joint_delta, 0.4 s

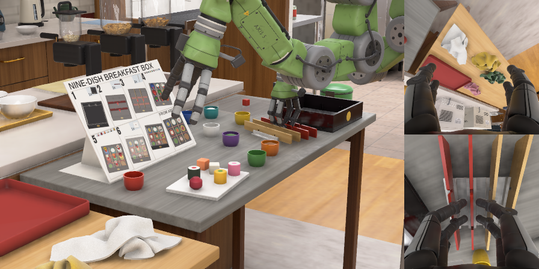R joints 13 -10 47 63 137 124 53, 479 -289 36, 0 0 -100, 33 94 0, 16, tips 18 -16 147, 18 16 147, -18 16 147, -18 -16 147. L joints 74 -10 83 62 128 153 3, 254 633 322, 27 26 -93, -69 72 0, 126, tips 18 74 147, 18 -74 147, -18 -74 147, -18 74 147. Torso joints 783. Base. Camera -494 1686 642, 53 -80 -28, -84 -55 0

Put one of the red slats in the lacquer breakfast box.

R500498500502501499500489t500506500i500495500m500495500r500505500 B500500500
